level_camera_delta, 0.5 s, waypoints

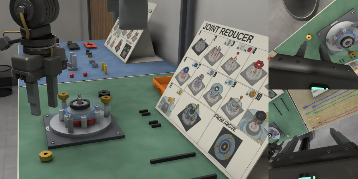R -10 28 303, 0 100 0, 15 0 -99, 110. L -195 276 655, 0 100 0, 49 0 87, 41. Base. Camera 398, 0 34 94, 100 -1 0

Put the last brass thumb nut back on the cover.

R500500500 L499573476499467499500 B500500500
